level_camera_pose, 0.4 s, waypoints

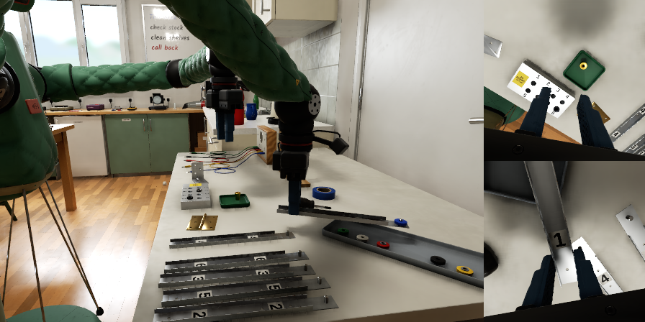R 108 236 591, 1 100 0, -26 0 -96, 24. L -45 121 801, 0 100 0, 54 0 -84, 34. Camera 294, 0 23 97, 100 1 0
R527559398501600500474500404024 L489530450500600500554500416034

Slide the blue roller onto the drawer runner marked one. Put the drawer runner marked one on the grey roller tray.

R549561398502600498446500416000
